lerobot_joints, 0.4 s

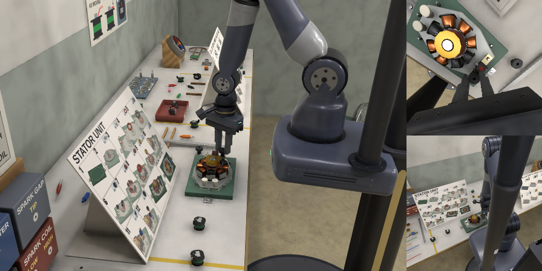R joints 4 44 125 1 11 113, 328 -18 865, 0 0 -100, 89 -46 0, 25. Torso joints 587. Base. Camera 148 1086 1483, 19 -87 -46, -97 -22 2
{"j1.pos": 4.1, "j2.pos": 44.2, "j3.pos": 124.6, "j4.pos": 0.9, "j5.pos": 11.0, "j6.pos": 112.7, "grip.pos": 23, "t1.pos": 587.0, "forward.pos": 0.0, "left.pos": 0.0, "turn_left.pos": 0.0}

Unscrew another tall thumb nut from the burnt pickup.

{"j1.pos": 4.0, "j2.pos": 44.2, "j3.pos": 124.6, "j4.pos": 0.1, "j5.pos": 11.2, "j6.pos": 58.3, "grip.pos": 19, "t1.pos": 586.9, "forward.pos": -0.1, "left.pos": 0.0, "turn_left.pos": 0.0}
